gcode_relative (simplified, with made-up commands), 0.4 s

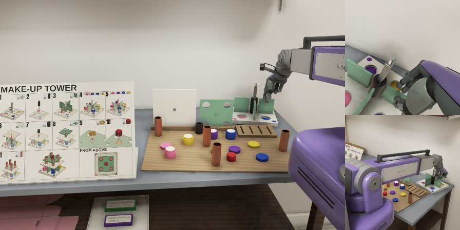R 771 -54 92, 2 16 -99, 95 -31 -3, 14, tips 15 33 122, 24 63 123, 7 62 122, -8 31 78, -18 32 70. Base. Camera -376 524 538, 91 -13 -39, -14 -99 -1

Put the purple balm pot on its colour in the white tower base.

G91 G1 X-16.8 Y3.3 Z39.0 A-0.9 B0.8 C-1.0 S37.8
M100 (thumb) -0.1 -12.9 -0.1
M100 (index) 0.0 12.9 0.2
M100 (middle) 0.0 14.1 0.0
